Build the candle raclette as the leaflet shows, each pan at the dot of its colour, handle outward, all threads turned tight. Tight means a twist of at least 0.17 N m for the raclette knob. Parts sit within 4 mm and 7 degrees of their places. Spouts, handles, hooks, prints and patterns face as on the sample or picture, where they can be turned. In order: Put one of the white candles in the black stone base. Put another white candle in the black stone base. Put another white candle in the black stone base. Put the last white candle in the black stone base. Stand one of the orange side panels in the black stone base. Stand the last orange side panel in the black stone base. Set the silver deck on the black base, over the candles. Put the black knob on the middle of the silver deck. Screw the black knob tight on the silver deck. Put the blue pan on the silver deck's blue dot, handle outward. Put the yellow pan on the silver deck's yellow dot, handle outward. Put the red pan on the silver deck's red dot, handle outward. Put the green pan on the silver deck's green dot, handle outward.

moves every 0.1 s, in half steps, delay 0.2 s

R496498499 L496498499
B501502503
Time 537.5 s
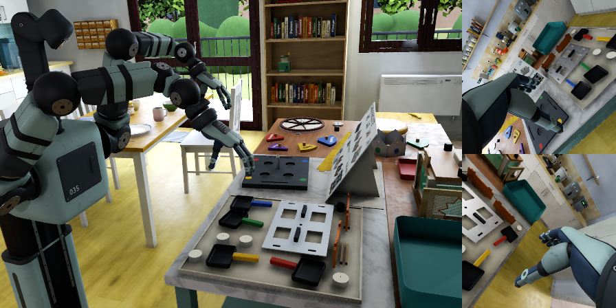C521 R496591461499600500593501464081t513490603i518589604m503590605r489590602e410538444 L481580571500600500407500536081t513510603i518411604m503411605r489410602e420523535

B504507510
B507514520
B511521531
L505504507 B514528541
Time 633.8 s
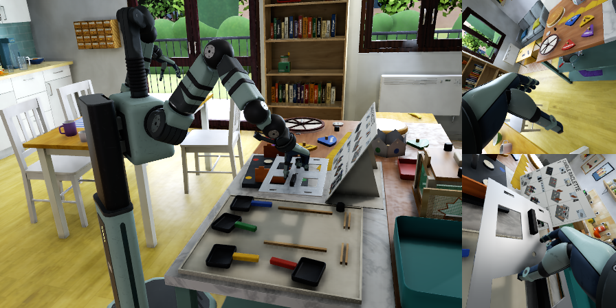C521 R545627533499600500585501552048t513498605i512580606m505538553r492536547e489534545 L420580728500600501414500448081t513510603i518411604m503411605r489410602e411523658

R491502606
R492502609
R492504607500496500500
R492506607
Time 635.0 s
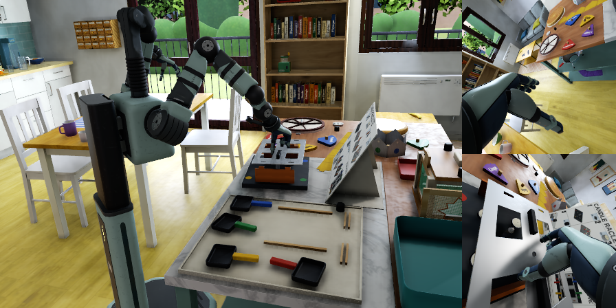C521 R540635605499600500581501558048t513498605i512580606m505538553r492536547e477536590 L420580728500600500414500448081t513510603i518411604m503411605r489410602e411523658

R497524549500498500500e521512499
R497520522e518512500
R497510505
hold
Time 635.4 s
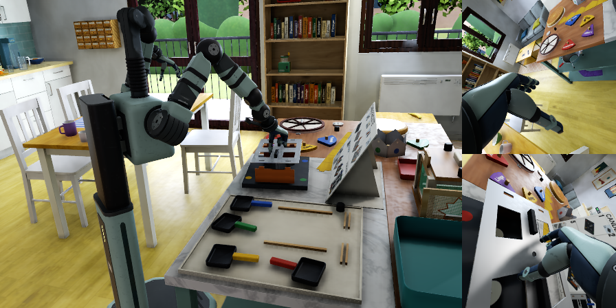C521 R539640618499600500581501559048t513498605i512580606m505538553r492536547e479537591 L420580728500600500414500448081t513510603i518411604m503411605r489410602e411523658

hold
hold
hold
hold
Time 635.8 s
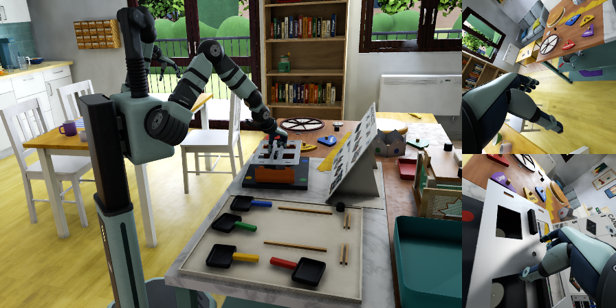C521 R539642619499600500581501559048t513498605i512580606m505538553r492536547e479538592 L420580728500600500414500448081t513510603i518411604m503411605r489410602e411523658

hold
hold
hold
R499498496
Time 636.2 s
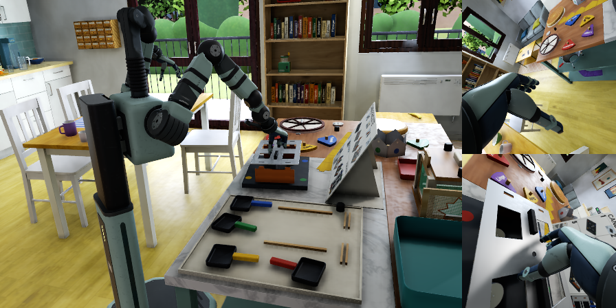C521 R539642619499600500580501559048t513498605i512580606m505538553r492536547e479538592 L420580728500600500414500448081t513510603i518411604m503411605r489410602e411523658

hold
R499496496
hold
hold
R498504500502500500500
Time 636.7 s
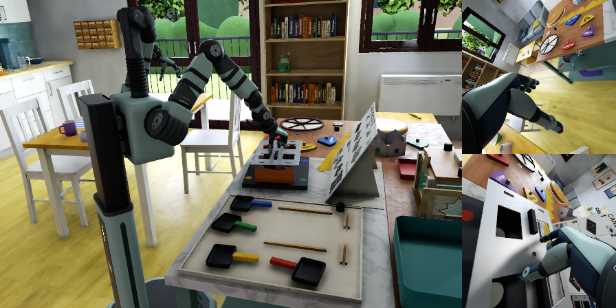C521 R539642619499600500580501559048t513498605i512580606m505538553r492536547e480538591 L420580728500600500414500448081t513510603i518411604m503411605r489410602e411523658

R498510500504500501500
R498512500
R498512498502500502500
R498510498
